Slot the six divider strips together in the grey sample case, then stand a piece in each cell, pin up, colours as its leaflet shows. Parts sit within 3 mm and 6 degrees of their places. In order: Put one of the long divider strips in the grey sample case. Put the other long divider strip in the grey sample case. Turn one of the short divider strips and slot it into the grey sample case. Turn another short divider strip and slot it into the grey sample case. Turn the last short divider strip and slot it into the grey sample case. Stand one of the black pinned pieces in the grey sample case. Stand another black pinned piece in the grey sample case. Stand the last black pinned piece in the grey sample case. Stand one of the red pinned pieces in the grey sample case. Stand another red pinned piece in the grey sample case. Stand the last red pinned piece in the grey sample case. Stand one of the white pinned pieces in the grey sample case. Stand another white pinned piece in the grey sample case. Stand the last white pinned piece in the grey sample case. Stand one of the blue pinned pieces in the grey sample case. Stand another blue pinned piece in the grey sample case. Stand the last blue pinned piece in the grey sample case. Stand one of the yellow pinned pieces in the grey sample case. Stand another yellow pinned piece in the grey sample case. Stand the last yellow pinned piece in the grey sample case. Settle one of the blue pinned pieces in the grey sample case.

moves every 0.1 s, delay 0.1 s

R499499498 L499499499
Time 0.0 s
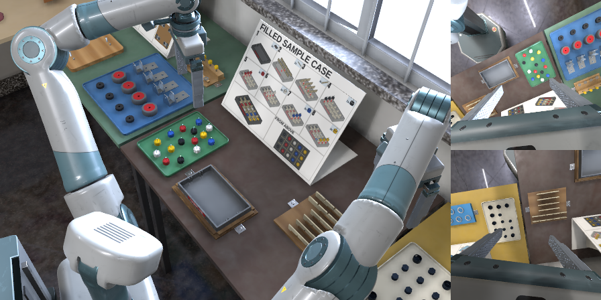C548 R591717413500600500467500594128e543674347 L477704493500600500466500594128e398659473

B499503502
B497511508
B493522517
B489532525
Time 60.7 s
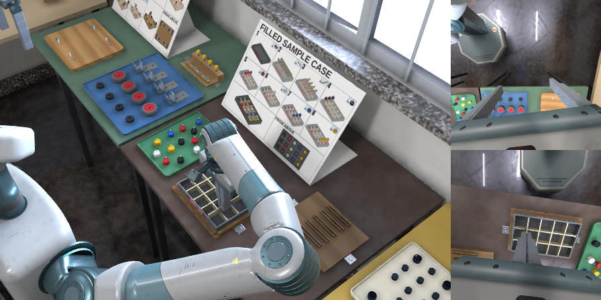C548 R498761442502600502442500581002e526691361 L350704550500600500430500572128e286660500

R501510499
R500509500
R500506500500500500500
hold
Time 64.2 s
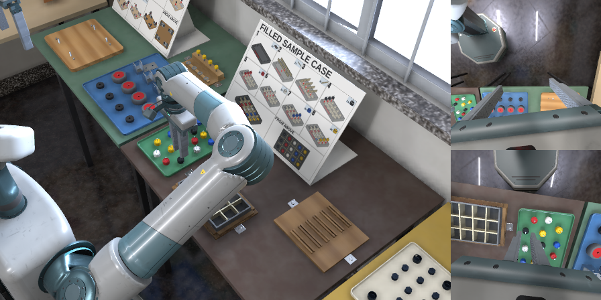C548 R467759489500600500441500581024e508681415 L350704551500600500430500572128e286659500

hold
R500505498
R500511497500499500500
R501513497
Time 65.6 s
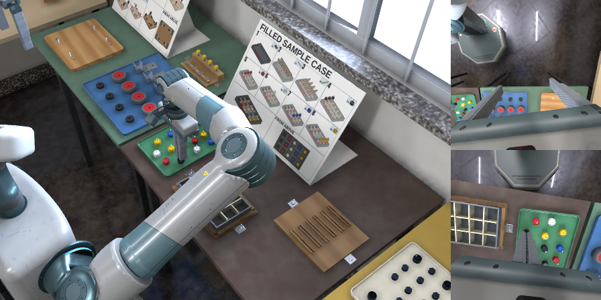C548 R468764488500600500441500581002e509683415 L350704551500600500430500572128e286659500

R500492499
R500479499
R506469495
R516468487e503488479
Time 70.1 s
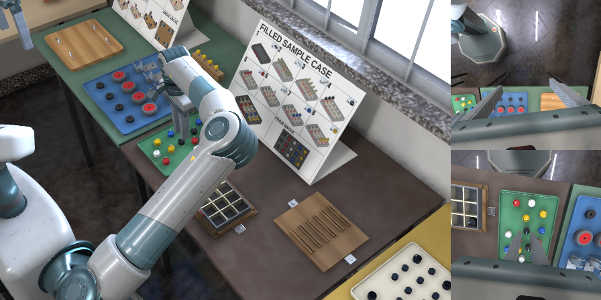C548 R467759507500600500441500581024e501685429 L350704550500600500430500572128e286659500

R499511499
R499513499
R499510499
R499505499
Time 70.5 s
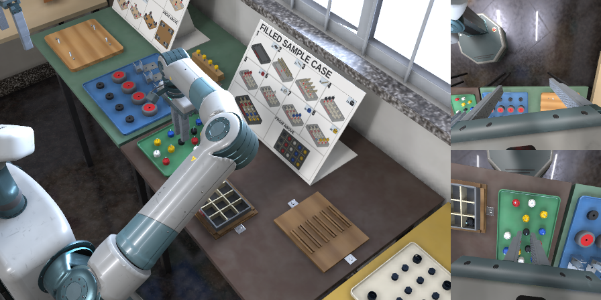C548 R467762507500600500441500581024e501686429 L350704551500600500430500572128e286659500

hold
hold
hold
R500499499500500500476
hold
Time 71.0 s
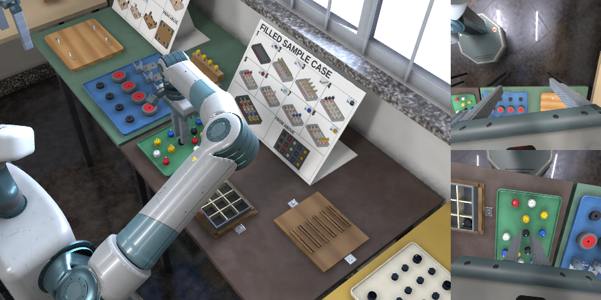C548 R467764507500600500441500581024e502687430 L350704551500600500430500572128e286659500

hold
hold
R500492499
R500479499
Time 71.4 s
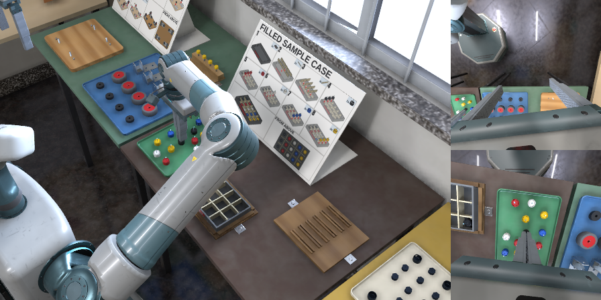C548 R467763507500600500441500581002e502687430 L350704551500600500430500572128e286659500

R503470491
R509469475e507483476
R516476458e518484461
R521484445e525487450
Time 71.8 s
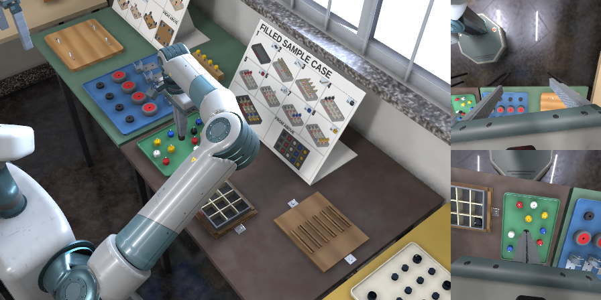C548 R468755503500600500441500581002e502683426 L350704551500600500430500572128e286659500

R524491438e529492444
R525495435e529496441
R525499436e527500442
R523502439
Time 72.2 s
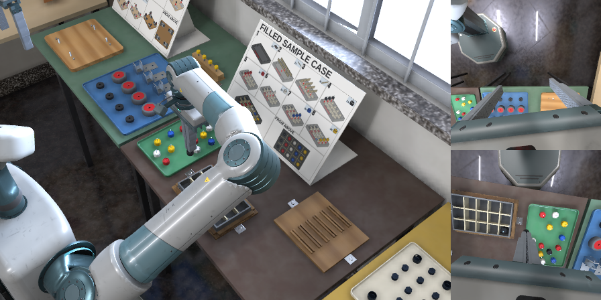C548 R476752483500600501441499581002e511679408 L350704550500600500430500572128e286659500

R517507452
R510511471
R504512488
R501508497
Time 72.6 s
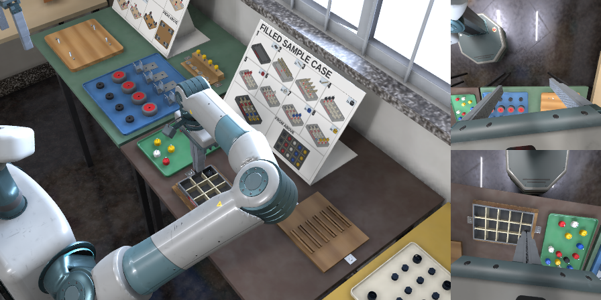C548 R481755468500600500441500581002e518681392 L350703550500600500430500572128e286660500

R500503499
hold
hold
R500509498
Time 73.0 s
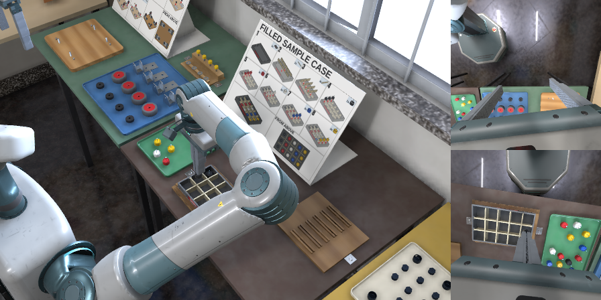C548 R481756468500600500441500581002e518682392 L350704551500600500430500572128e286660500

R500518498
R500520498
R500514498e503505501
R500506499501501500500
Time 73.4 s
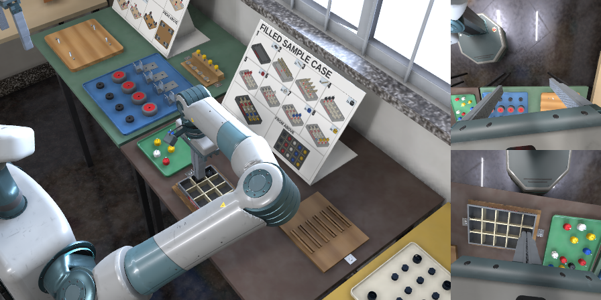C548 R481761468500600500441500581002e519684393 L350704551500600500430500572128e286660500

hold
hold
hold
R500500499500500500522
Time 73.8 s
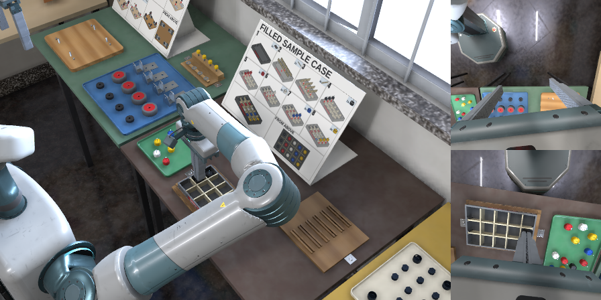C548 R481762468500600500441500581002e520684392 L350704550500600500430500572128e286660500

hold
hold
hold
R500498499
R500492499
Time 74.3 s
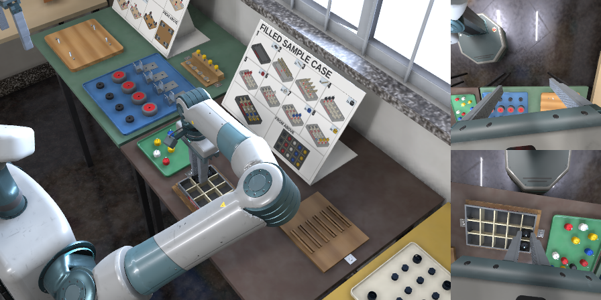C548 R481762468500600500441500581024e519684393 L350704551500600500430500572128e286660500

R499486501
R498482515
R496483531
R494487548e482496543
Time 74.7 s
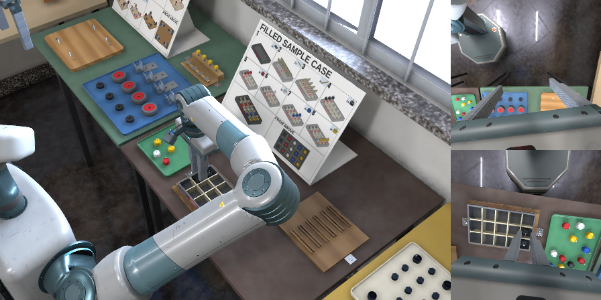C548 R481759469500600500441500581024e519683393 L350704550500600500430500572128e286660500

R493491558e478498551
R493494563e475502555
R493496564e474506557
R492499564e472510557
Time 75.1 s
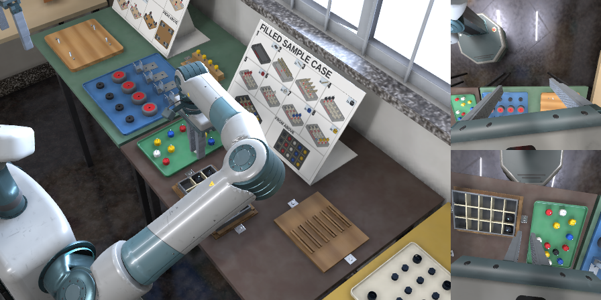C548 R479755487500600499441500581024e512682409 L350704551500600500430500572128e286660500

R492502564e470513556
R493506560e470516552
R494509553e472517546
R496510535
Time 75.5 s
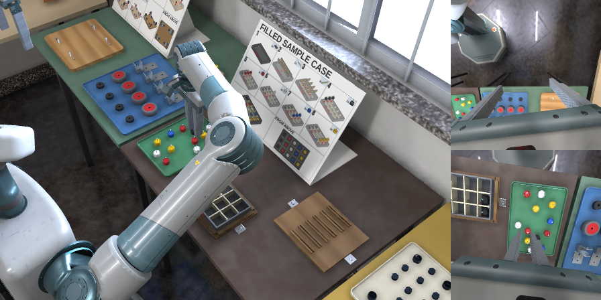C548 R477756509500600499441500581024e502686428 L350704551500600500430500572128e286659500

R498509517
hold
R501502500
R501500499
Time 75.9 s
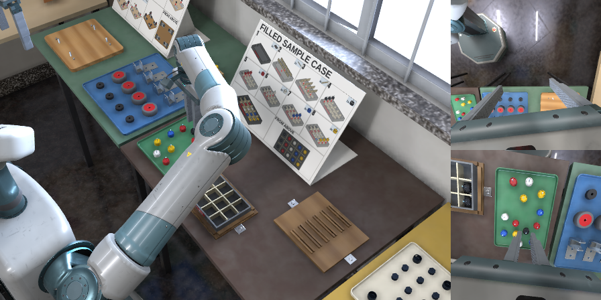C548 R476759518500600500441500581024e498689435 L350704550500600500430500572128e286659499

hold
hold
hold
R500505499
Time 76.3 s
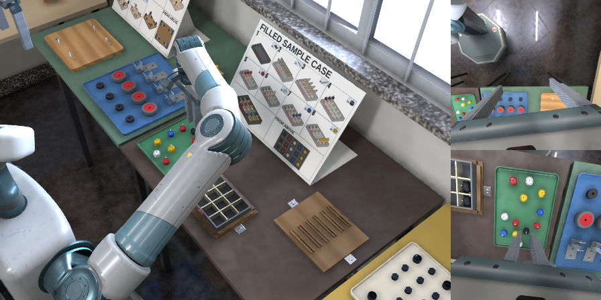C548 R476759518500600500441500581024e498689435 L350704551500600500430500572128e286659499

R500511500500499500500
R500514500
R500510500
R500505499
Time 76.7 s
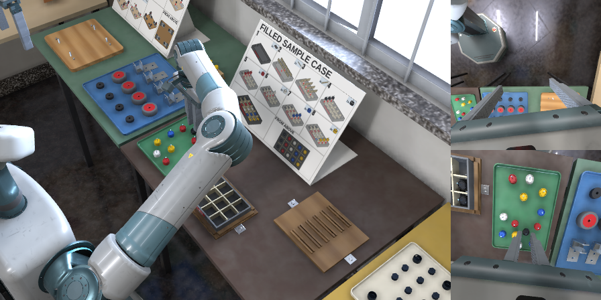C548 R476763518500600500441500581024e499691436 L350704551500600500430500572128e286659499

hold
hold
hold
R500499499500500500476
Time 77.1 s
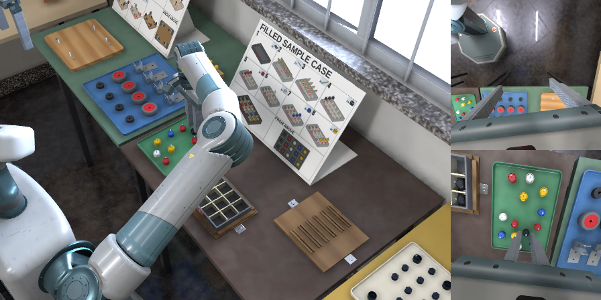C548 R476764518500600500441500580024e499692436 L350704551500600500430500572128e286659499

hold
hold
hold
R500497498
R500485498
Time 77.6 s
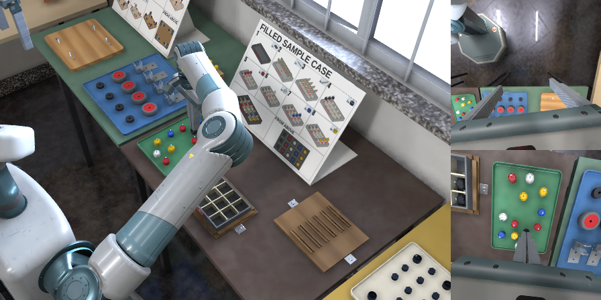C548 R476764518500600500441500580002e499692436 L350704551500600500430500572128e286659499

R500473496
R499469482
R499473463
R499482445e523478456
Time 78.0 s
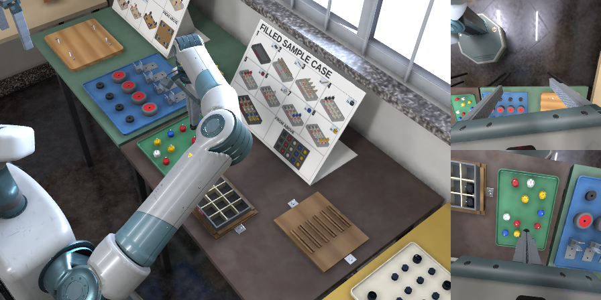C548 R476756515500600500441500580002e499689434 L350704551500600500430500572128e286659499

R499487434e526479448
R498493428e527483444
R497495426e526488443
R497498425e524490442
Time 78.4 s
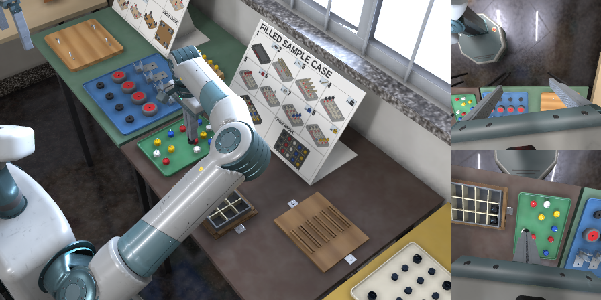C548 R475752494501600501441500580002e507681418 L350704550500600500430500572128e286659500

R498499426
R498502430
R498505438
R498510457
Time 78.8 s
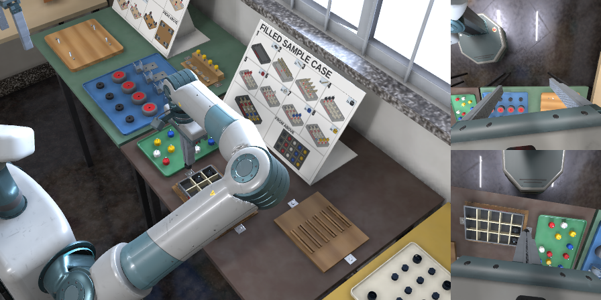C548 R474752471501600501441499580002e514678398 L350704550500600500430500572128e286660500

R499512477
R499510492
R500506498
hold
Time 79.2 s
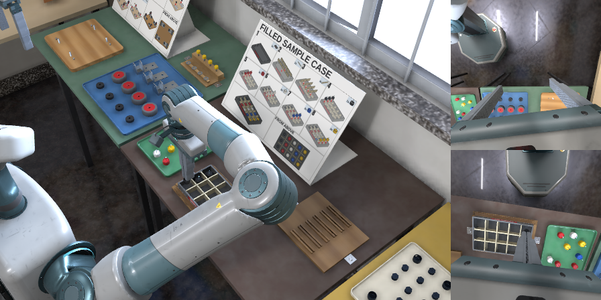C548 R474756463500600500441500580002e517680390 L350704551500600500430500572128e286660500

hold
hold
hold
R500509499e501502501
R501517499e503506503
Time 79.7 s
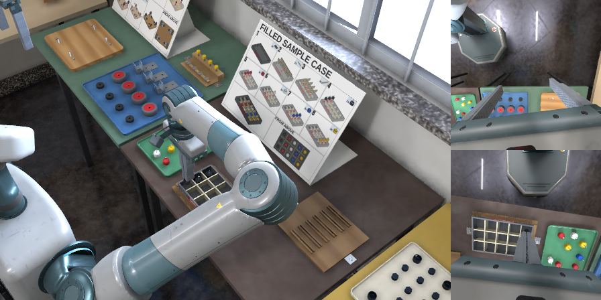C548 R474756463500600500441500580002e518680390 L350704551500600500430500572128e286660500

R501519499e504507503
R501513499501501500500
R500506499
hold
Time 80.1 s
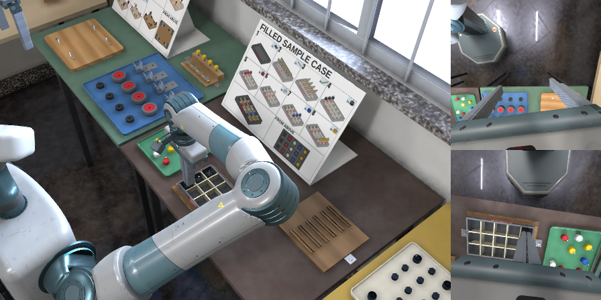C548 R474762463500600500441500581002e519682391 L350704551500600500430500572128e286659500

R500500499500500500500
hold
hold
hold
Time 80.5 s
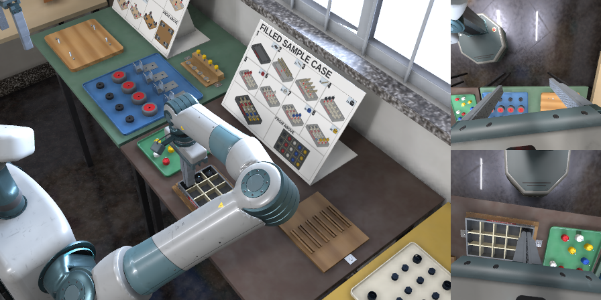C548 R474762463500600500441500581002e519682391 L350704551500600500430500572128e286660500

R500500499500500500522
hold
hold
hold
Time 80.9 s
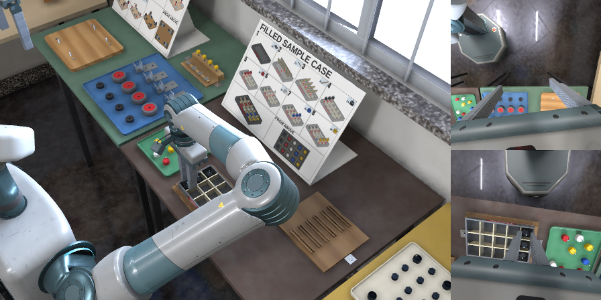C548 R474763463500600500441500581024e519682392 L350704551500600500430500572128e286660500

R500495498
R500489498
R494483506
R485480519
R473482535e478487539
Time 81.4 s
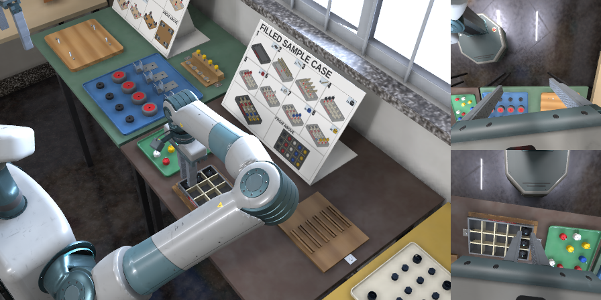C548 R474759464500600500441500581024e518681391 L350704550500600500430500572128e286660500

R465488547e472488552
R462497551e469492557
R463505549e471499556
R471510538e478504544
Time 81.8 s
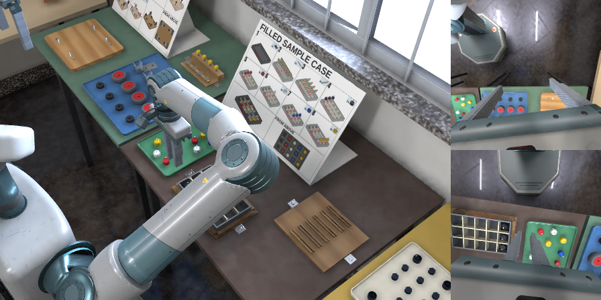C548 R461756481500600499441501581024e507677411 L350704551500600500430500572128e286659500

R483511522
R493508508
hold
R500501499
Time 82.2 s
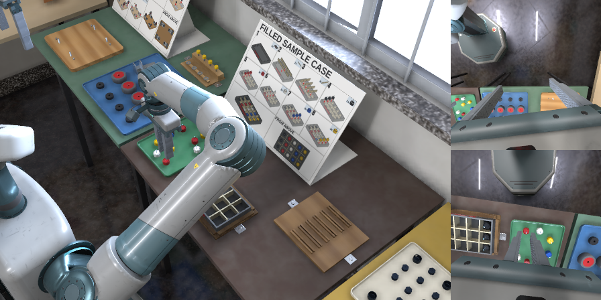C548 R457759487500600499441500581024e504678418 L350704551500600500430500572128e286659500

hold
hold
R500506499
R500511499
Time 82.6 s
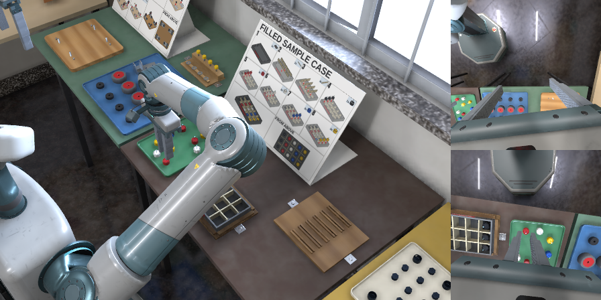C548 R457759487500600500441500581024e504678418 L350704551500600500430500572128e286659500

R500513499
R500510499
hold
R500502498
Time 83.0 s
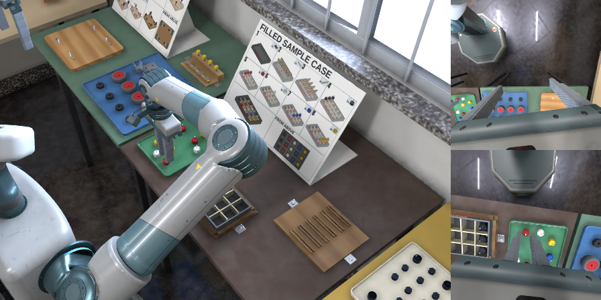C548 R457763487500600500441500581024e505680419 L350704551500600500430500572128e286659500

hold
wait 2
R500499499500500500476
hold
hold
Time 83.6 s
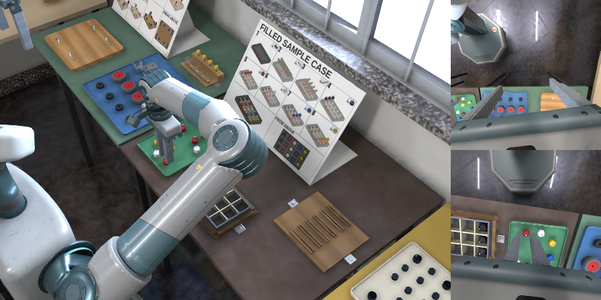C548 R457764487500600500441500581002e505681419 L350704551500600500430500572128e286659500

hold
R500492499
R500479499
R508470494e500488487
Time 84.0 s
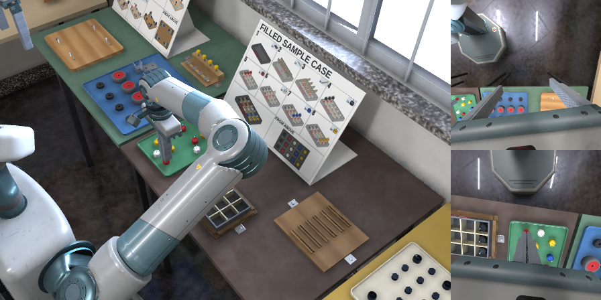C548 R457763487500600500441500581002e505681419 L350704551500600500430500572128e286659500

R522470486e508490475
R539477477e519496463
R552485470e526504455
R560491466e529509451
